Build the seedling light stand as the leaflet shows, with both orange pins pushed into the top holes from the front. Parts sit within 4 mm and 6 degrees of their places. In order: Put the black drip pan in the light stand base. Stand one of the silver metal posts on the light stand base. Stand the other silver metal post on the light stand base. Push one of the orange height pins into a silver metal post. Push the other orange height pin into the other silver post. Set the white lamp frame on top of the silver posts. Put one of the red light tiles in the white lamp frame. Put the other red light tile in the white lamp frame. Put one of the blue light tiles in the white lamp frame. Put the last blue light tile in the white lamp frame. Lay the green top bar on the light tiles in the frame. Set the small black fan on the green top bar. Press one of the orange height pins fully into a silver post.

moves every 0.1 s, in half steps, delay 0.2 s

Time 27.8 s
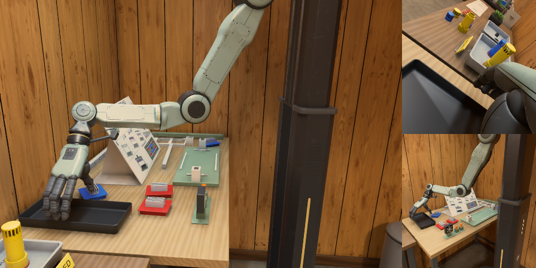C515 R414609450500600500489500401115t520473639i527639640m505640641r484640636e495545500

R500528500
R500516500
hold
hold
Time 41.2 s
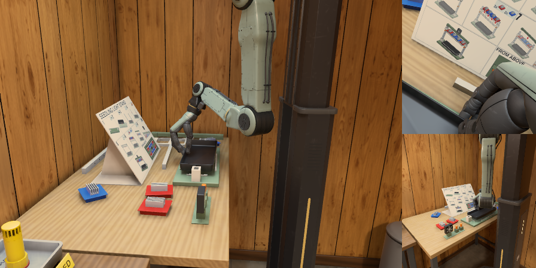C515 R485604560521596482403522504000t522547649i532562651m505564649r484564645e547557502

R499506502496496502500
R499508502496498502500
R500508500i500480491
R500510500
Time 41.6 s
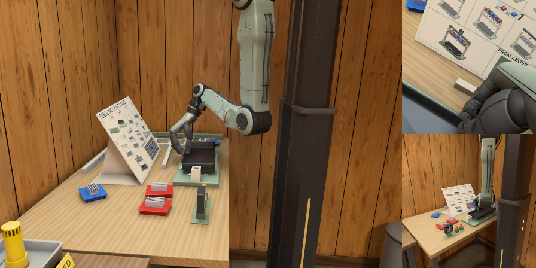C515 R485606560520596480402520500000t519547649i524563650m505564649r484563644e546557503

R500510500i503481492
R500508500
R500508500
R500506500t503532486i495478490
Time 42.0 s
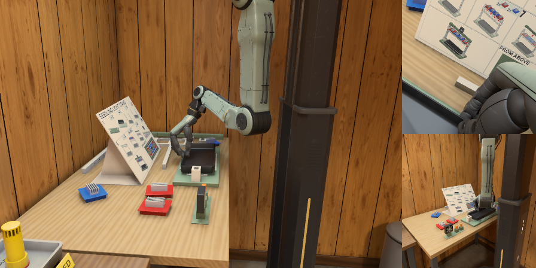C515 R485608560520596480402520500000t522547649i528563651m505564649r484563644e546557503

hold
hold
Ri500479491
R500500500
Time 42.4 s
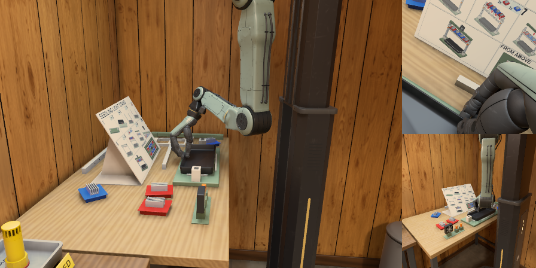C515 R485609560520596480402520500000t520548649i524564651m505564649r484563644e546557503

R502502501
R503502502500498500500
R503502502t504531486i498478490r500499500
R502504501t503527488i498481491m500496498
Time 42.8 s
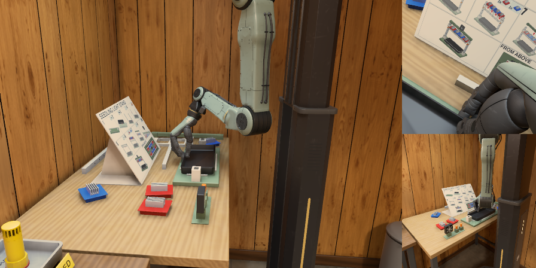C515 R485609561520596480402520499000t522548649i528564651m505564649r484563644e546557503

Rt501512496i500492497m500498499
Rt501500500i501500500m500501500r500500499
Rt500499500i500501500r500501500
Ri500501500m500501500r500502500
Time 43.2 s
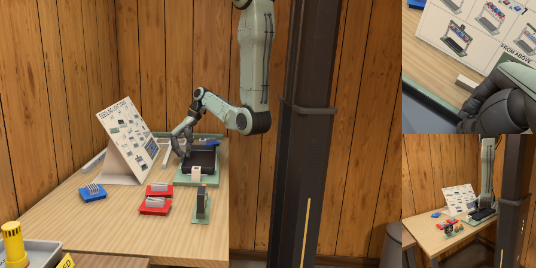C515 R485609561520596480402520499000t522546649i528564651m505564649r484563644e546557503

Ri500501500m500501500
Rt500499500i500502500m500503500r500503500
Rt499495499i500508499m500506500r500506500
Rt498491499i499512499m500509501r500510501
Rt498490499i499511499m500511500r500512501
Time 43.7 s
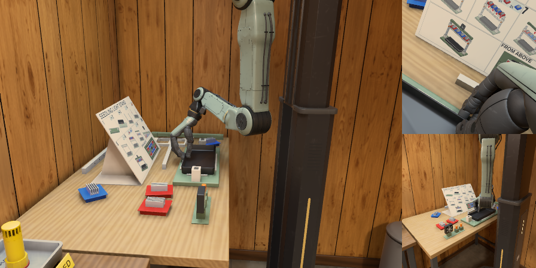C515 R485609561520596480402520499003t522544649i528567651m505567649r484565644e546557503

Rt499494500i499506500m500512501r500507501
Rt499497500m500511501r500505500
R500498500m500503500
R500480500m500498500
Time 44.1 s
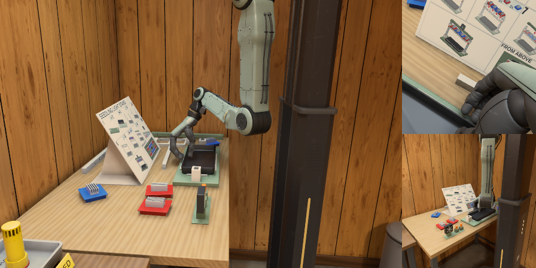C515 R485609561520596480402520499025t520535649i527578650m505579650r484577645e546557503

R500458500t500498500i500501500m500498500r500502500
R496440499t500495500i500505500m500503500r500505500
R487428498501500498500t500491500i500508500m500507500r500508500
R468420489504502498500t500489500i500511500m500510500r500510500
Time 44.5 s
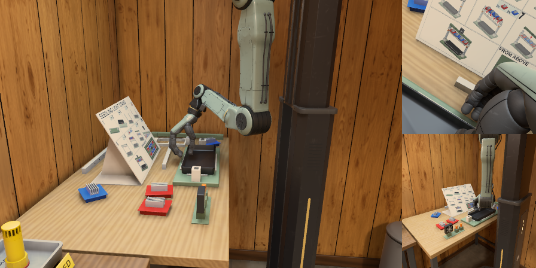C515 R485605561520596480402520499026t519534648i527578650m505580650r484579645e546557504

R454418478506502499500t500489500i500511500m500511500r500511500
R442424467506502502500t500489500i500511500m500511500r500511500
R436430462508504503500t500489500i500511500m500511500r500511500
R433434460508508506500t500488500i500511500m500511500r500511500
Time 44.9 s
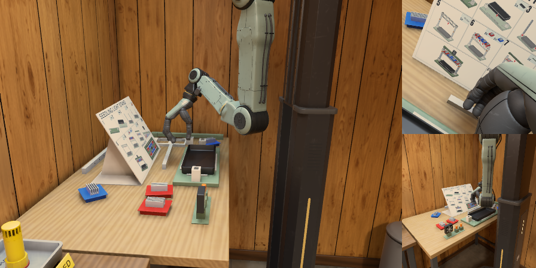C515 R478585558520597484402521501051t519521649i527591650m505592650r484592645e543557509

R430436461507510508500t500488500i500511500m500511500r500511500
R427440464503512510500t500488500i500511500m500511500r500511500
R424440471502514511500t500489500i500511500m500511500r500511500
R422440475502516511500t500489500i500511500m500511500r500511500
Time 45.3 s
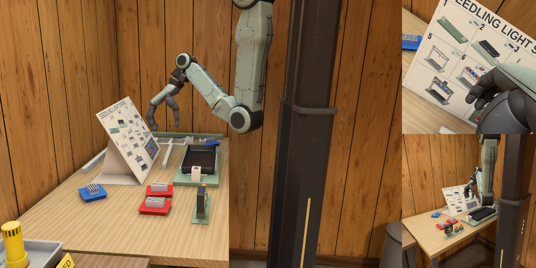C515 R462571549516598489402516508080t519507649i527605650m505605650r484606645e538557514

R421442476500516510500t500489500i500509500m500511500r500511500
R419444478499518512500t500489499i500507500m500511500r500511500
R419446478496520512500t501490497i500510497m500511498r500511498
R419452468494520508500t500489495i500511495m500511496r500511496
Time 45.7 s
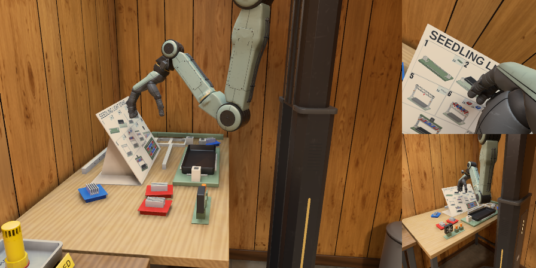C515 R444558544507599489403509521108t519492649i527619650m505620650r484620645e525556519

R419462458491520506500t500489494i500513493m500511494r500511494
R422478445487522500500t498489494i500512493m500511494r500510494
R427496434486522495500t502489493i500512492m500511492r500510494
R439516425486520489500t500488494i500511492m500511492r500509493
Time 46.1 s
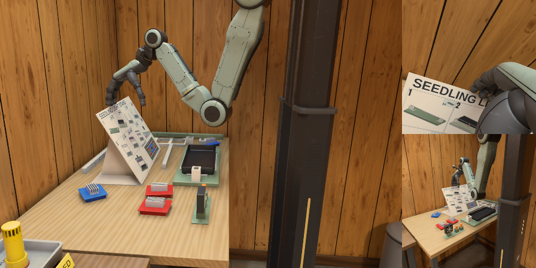C515 R426548536500599483407506536115t519479643i528633645m505633645r484634641e510552520

R449532420485520484500t498491495i500509493m500509493r500509493
R458546422488520479500t500495497r500507494
R462556427491518476500t500497497
R462566440495516474500t501498498
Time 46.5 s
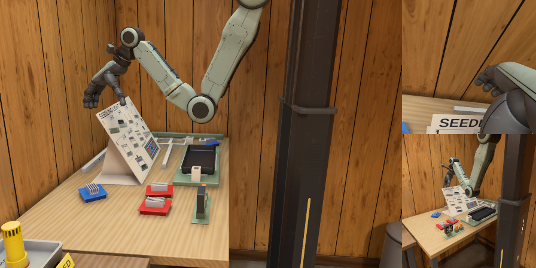C515 R413553518507596472415521549115t518466636i528646635m505646636r484645632e500548515

R460572456499516472500
R465568477500512473500
R471560496502508477500
R477556515503504480500
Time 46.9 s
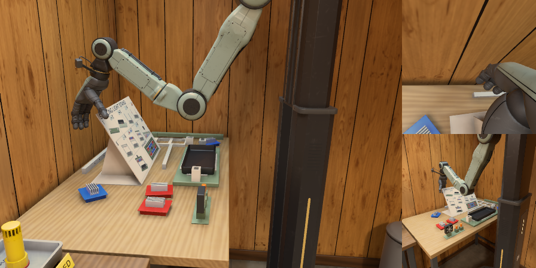C515 R405568506524591467429540558115t519464634i528647634m505648635r484648630e490543511

R481556526503502480500
R484558535500502480500
R487556538501500481500
R494554542502500484500
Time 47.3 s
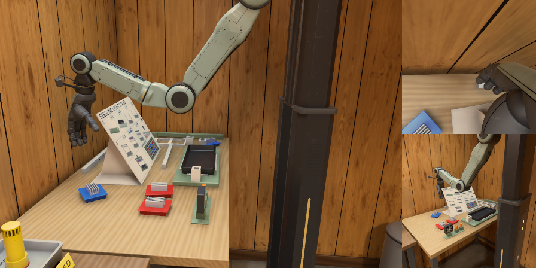C515 R401580510539586467439551561115t519464634i528647634m505648635r484648630e481538513

R500552544500500487500
R504546542500500493500
R504536538502502497500
R503522522
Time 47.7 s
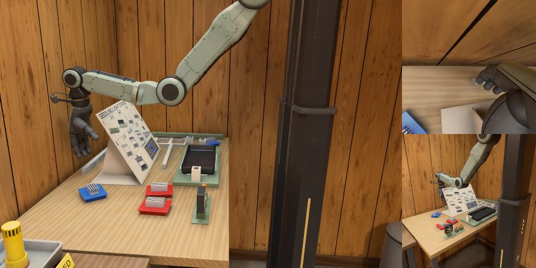C515 R400592519550580467446559560115t519464634i528647634m505648635r484648630e476533517

R501508508500500500500
hold
hold
hold
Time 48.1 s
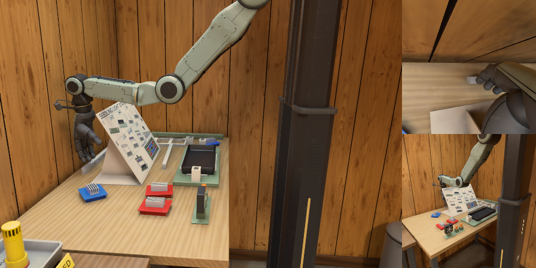C515 R401596523551579466447560561115t519464634i528647634m505648635r484648630e476533518

R499502502
R499504504502500501500
R500506507
R501508506
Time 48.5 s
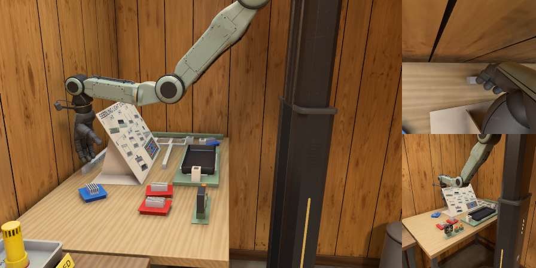C515 R400597524551580467447559561115t519464634i528647634m505648635r484648630e476533518

R499508504
R498506506
R500506507
R501508506502500501500
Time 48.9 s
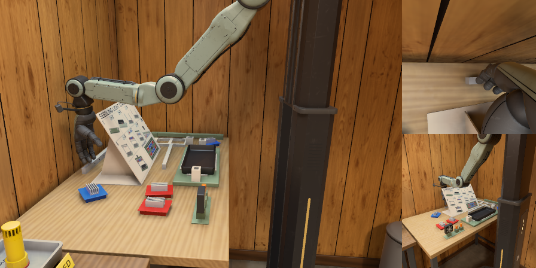C515 R400598525551580467447559561115t519464634i528647634m505648635r484648630e476533519

R500508503
R499506502
R500506500
R500508500
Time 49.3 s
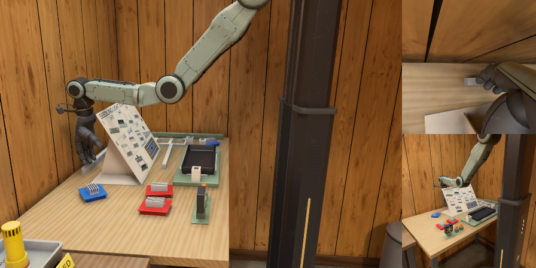C515 R400600526550580468447558561115t519464634i528647634m505648635r484648630e476533519

R500508500
R500508500
R503508500i500502499
R500500500
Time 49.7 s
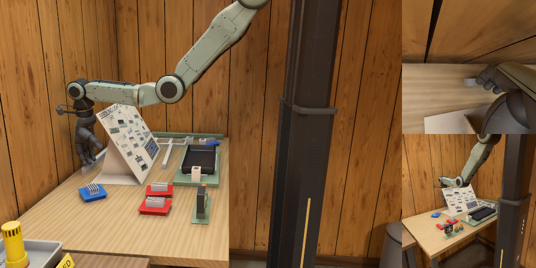C515 R400601526550581468446557562115t519464634i527645635m505648635r484648630e476533519

hold
R500500500498500499500i500502499
hold
hold
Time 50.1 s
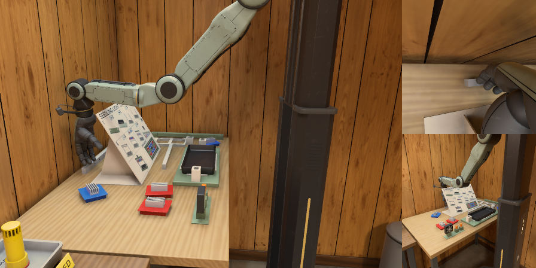C515 R400601526550581468446558562115t519464634i527647634m505648635r484648630e476533519

hold
R502502494498500499500
R502502477i500499500
R503504462
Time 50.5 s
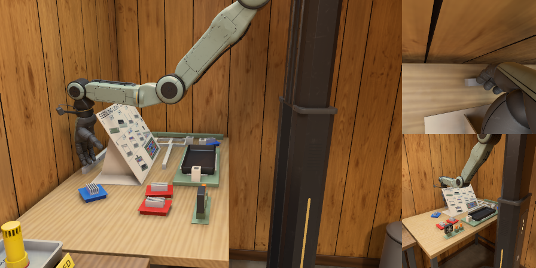C515 R400601526550581468446558561115t519464634i527649633m505648635r484648630e476533519

R504504458498500496500i501498501
R504504458
R504506458
R500504460
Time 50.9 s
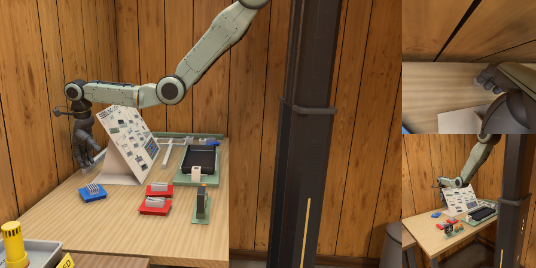C515 R401601517551580467447559561115t519464634i527647633m505648635r484648630e476534515

R501502461
R501502468
R500502483
hold
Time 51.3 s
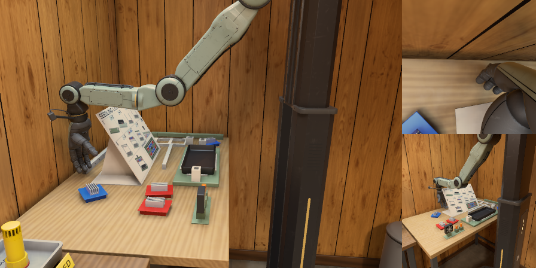C515 R401602509551579467447559561115t519464634i528647634m505648635r484648630e476534512

hold
hold
hold
Rt500504503i497496504m500485503r500494503
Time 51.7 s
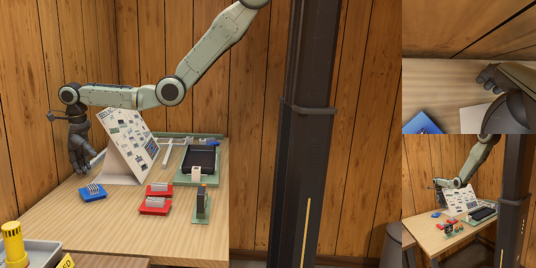C515 R401602508551579467447559561115t519464634i528647634m505648635r484648630e476534512

Rt504511508i495488510m500443499r499460508
Rt500518512i493481513m502416474r500415487
Rt498519510i495480511m503428456r502412455
Rt499513506i497488506m503463462r504444445
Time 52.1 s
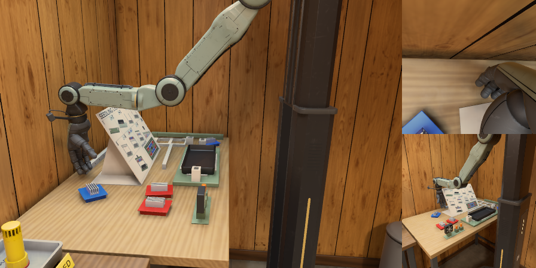C515 R401602508551579467447559561115t521474641i523637643m504591633r482604637e476534512

Rt500507503
Rm500497492
Rm500498494r501500495
R499500502502498501500t500503501i500497501
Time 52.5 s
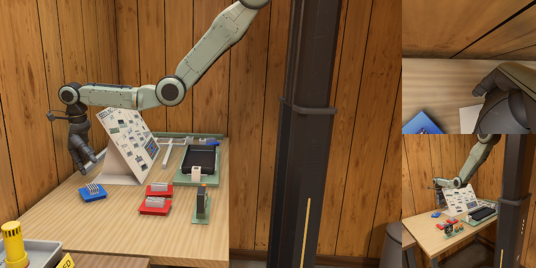C515 R401602508551579467447559561083t520487647i520624649m507554594r486548582e476534512

R498502506506492502500t500507501i500494501r500500498
R497502508512488504500t500510501i500491501
R498500509515486503500t500510500i500490500
R502500511518486503500t500510500i500490500
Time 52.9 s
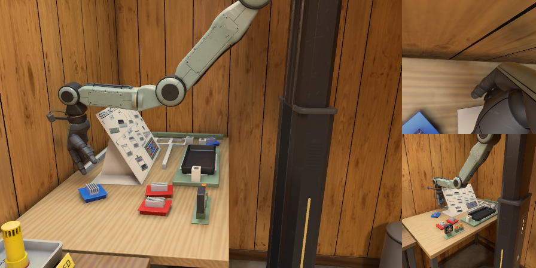C515 R400603510551582473443556561072t520494649i520616650m507553590r487548580e477534511

R505498514518486503500t500510500i500490500
R509498514519486501500t500511500i500490500
R511496516519486501500t500511500i500490500
R510496513520486500500t500511500i500490500
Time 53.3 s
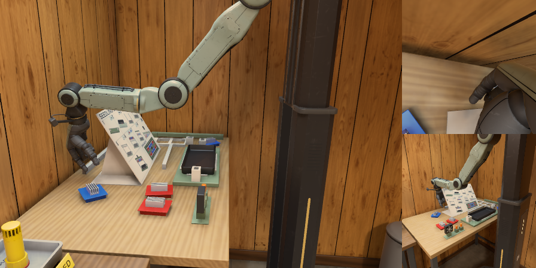C515 R401602513552585490436546561053t520507649i520604650m507553590r486548580e479536508

R509496512518486499500t500510500i500489500
R507498510518486499500t500510500i500489500
R507500508518486499500t500509500i500489500
R505500504517486497500t500510500i500489500
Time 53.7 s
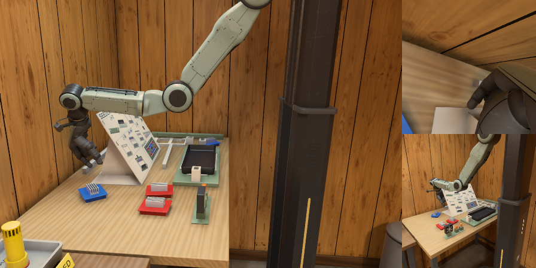C515 R403602517552585508429538560033t520519649i520591650m507553590r486548580e483538506

R502500504517486497500t500510500i500494500
R502500501517484497500t500500499i500496499
R502500501516484499500t501509498i502488497m500500498r500500498
R503500500516484499500t500501500i500498500m501500500r500501500
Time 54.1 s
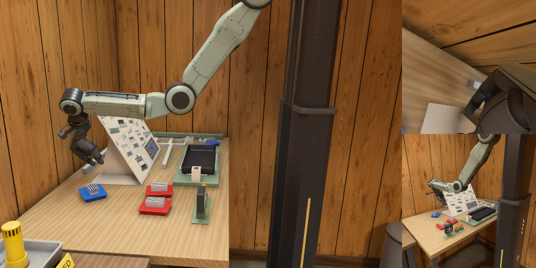C515 R404601518552582525423531556018t520530649i520581650m507553590r486548580e484539503

R503502500516484502500t500502501r500500501
R503502500514482505500t500501500i499500500m500500501r500500501
R504500498514482505500t499501500i499502500
R504500498512482507500
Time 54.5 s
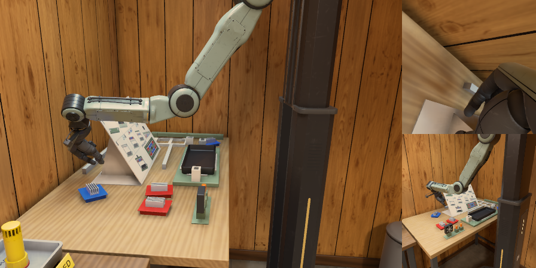C515 R404602519546579540416524549015t520532649i521578650m508553589r486548580e489542501

R503500500511482508500
R504502501510482510500
R506502499510482510500
R504502498510482510500
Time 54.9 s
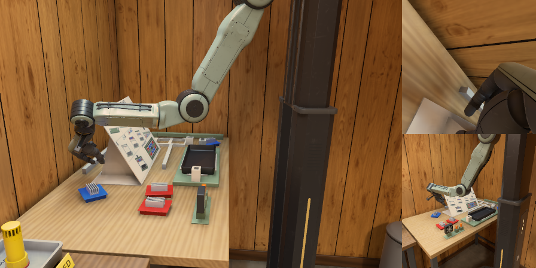C515 R404602519535577553409515538014t519533648i520579650m508553590r486548580e497546501

R500502497509482512500
R498502499509482512500
R496504499510482510500
R487506498510482510500
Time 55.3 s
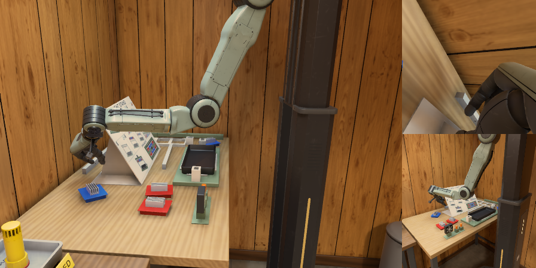C515 R404602519521575562404505526014t519533648i520579650m508553590r486548580e505550501

R477508498511482508500
R467510498510482507500
R454514498509484504500
R446518505508486503500
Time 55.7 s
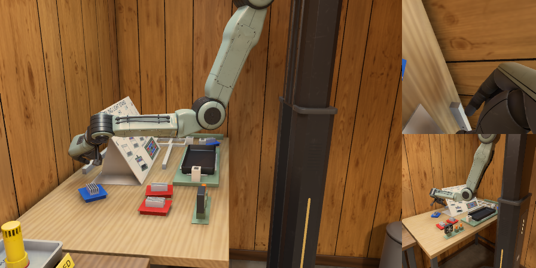C515 R399603519507571570401497512014t519533648i520579650m508553590r486548580e507551501

R449526519509486502500
R460530530506490502500
R480530537502494501500
R492522534
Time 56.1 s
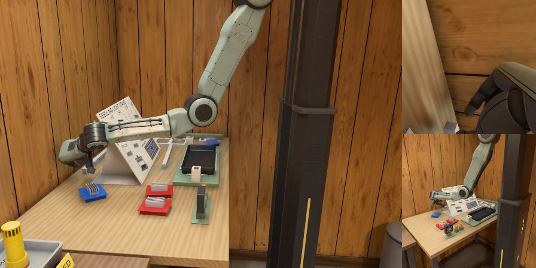C515 R387608523500566575400496503014t519533648i520579650m508553590r486548580e499548501

R500512520
hold
hold
hold
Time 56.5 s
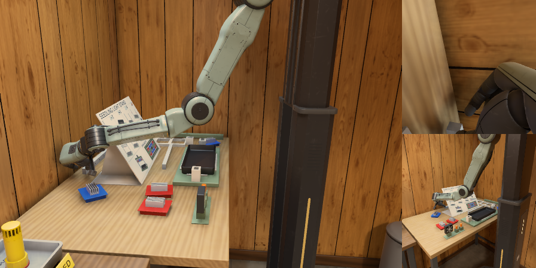C515 R386611528498566575400496502014t519533648i520579650m508553590r486548580e499548503

R500506510
R502512521502500501500
R501516526
R501516523
